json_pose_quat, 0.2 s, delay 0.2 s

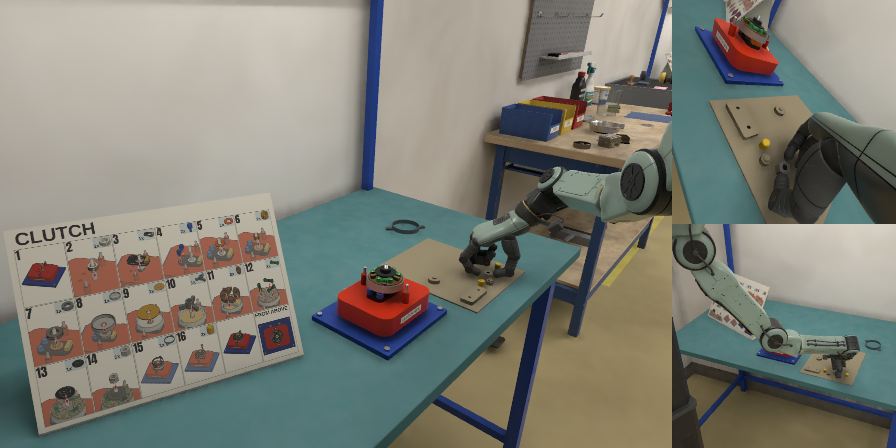R 631 -132 5, 0 0 -100, 65 76 0, 14, tips 22 34 129, 23 80 131, 8 53 90, -13 48 80. Base. Camera -148 694 587, 81 -43 -39, -46 -89 3
{"arm": {"position": [0.631, -0.132, 0.005], "rotation": [0.001, 0.344, 0.939, 0.001], "gripper": 0.014, "thumb": [0.022, 0.034, 0.129], "index": [0.023, 0.080, 0.131], "middle": [0.008, 0.053, 0.090], "ring": [-0.013, 0.048, 0.080]}, "base": [0.000, 0.000, 0.000]}

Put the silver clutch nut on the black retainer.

{"arm": {"position": [0.631, -0.132, 0.004], "gripper": 0.005, "thumb": [0.022, 0.039, 0.129], "index": [0.024, 0.072, 0.131], "middle": [0.007, 0.052, 0.089]}}
